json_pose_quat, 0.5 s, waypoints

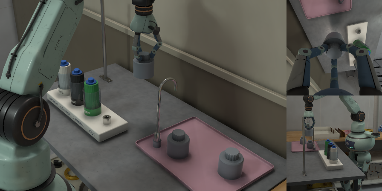R 587 -16 1095, -1 -1 -100, -43 90 -1, 38, tips 0 -27 146, 23 13 146, -23 14 147. Base. Camera -549 -625 1647, 77 41 -49, 48 -88 0
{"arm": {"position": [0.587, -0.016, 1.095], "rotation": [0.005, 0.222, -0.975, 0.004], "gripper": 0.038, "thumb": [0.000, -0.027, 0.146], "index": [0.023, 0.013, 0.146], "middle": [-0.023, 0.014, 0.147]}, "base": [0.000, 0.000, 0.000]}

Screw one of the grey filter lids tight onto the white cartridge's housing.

{"arm": {"position": [0.575, 0.134, 1.129], "rotation": [0.006, 0.497, -0.868, 0.004], "gripper": 0.023, "thumb": [0.000, -0.010, 0.140], "index": [0.003, 0.002, 0.137], "middle": [-0.002, 0.001, 0.136]}}
